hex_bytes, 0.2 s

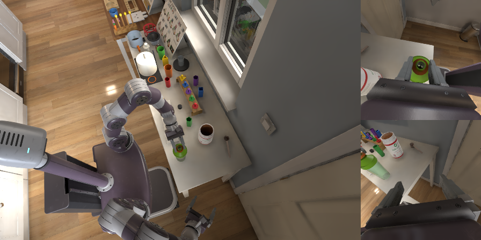R 66 1039 28, 42 58 70, 86 0 -51, 94. L -56 1042 319, 26 66 -71, -94 0 -34, 41. Base. Camera 1228, -4 90 43, 100 5 0

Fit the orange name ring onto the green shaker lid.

8008008008008008000007E9807816800800800ABD800800800
